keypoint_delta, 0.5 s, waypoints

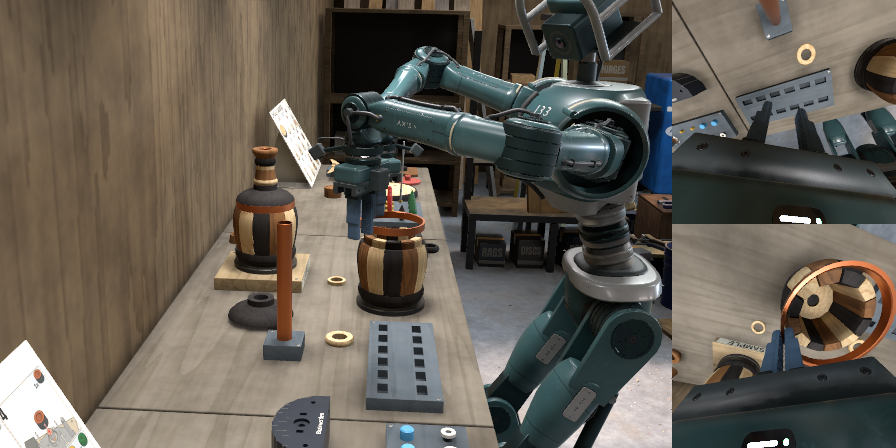R 100 439 1663, 0 100 0, 44 0 -90, 5. L 51 382 1314, 0 100 0, 56 0 83, 34. Base. Camera 634, 1 27 96, 100 -2 0

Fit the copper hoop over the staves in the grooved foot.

R504507493498500500494501509 L500500500 B500500500
